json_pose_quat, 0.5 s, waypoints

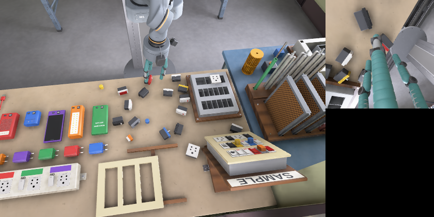R 495 -4 56, -4 -11 -99, -34 -93 12, 66. Base. Camera 1081 -36 773, -49 7 -87, 13 99 1
{"arm": {"position": [0.495, -0.004, 0.056], "rotation": [0.058, 0.983, -0.171, -0.009], "gripper": 0.066}, "base": [0.000, 0.000, 0.000]}

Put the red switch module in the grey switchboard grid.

{"arm": {"position": [0.494, -0.002, 0.022], "rotation": [0.061, 0.984, -0.167, -0.013]}}
